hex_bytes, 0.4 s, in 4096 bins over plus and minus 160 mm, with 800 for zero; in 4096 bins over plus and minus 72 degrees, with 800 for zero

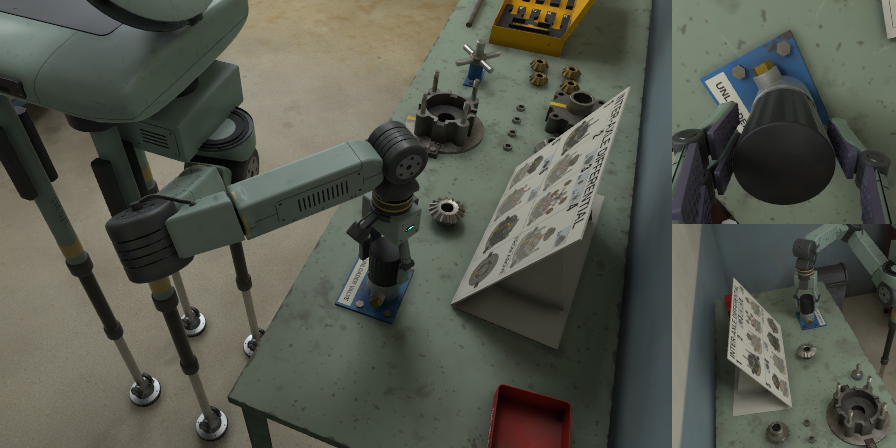R 87 780 633, 0 100 0, 65 0 -76, 70. Camera 865, 0 73 68, 100 0 0

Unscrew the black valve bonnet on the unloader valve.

8008008007FE80080BA1D
